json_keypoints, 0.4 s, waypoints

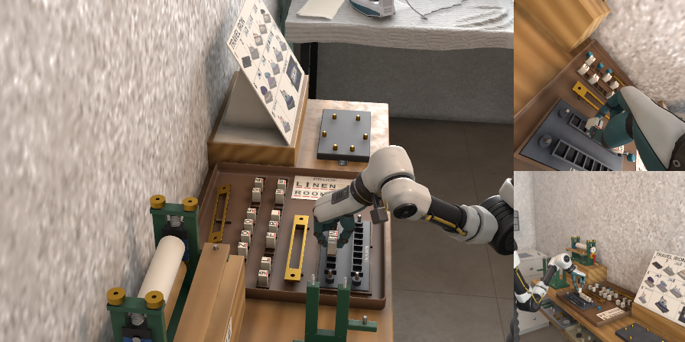R 473 -324 933, -9 -13 -99, 85 -52 -1, 6, tips 15 32 124, 16 59 126, 7 45 63, -10 43 56, -22 42 51. Base. Camera 1086 721 1874, -33 -77 -54, -92 40 -1
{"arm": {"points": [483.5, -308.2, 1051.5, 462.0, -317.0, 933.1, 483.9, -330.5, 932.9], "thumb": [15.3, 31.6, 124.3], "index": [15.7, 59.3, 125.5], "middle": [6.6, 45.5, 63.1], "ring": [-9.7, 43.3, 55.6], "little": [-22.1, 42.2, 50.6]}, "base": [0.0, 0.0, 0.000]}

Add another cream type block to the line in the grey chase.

{"arm": {"points": [484.0, -309.0, 1039.1, 464.4, -318.5, 920.6, 481.4, -329.0, 920.3], "thumb": [16.1, 45.2, 120.4], "index": [17.8, 46.2, 121.2], "middle": [6.5, 45.5, 63.0], "ring": [-9.8, 43.5, 55.4], "little": [-21.8, 42.2, 50.6]}}
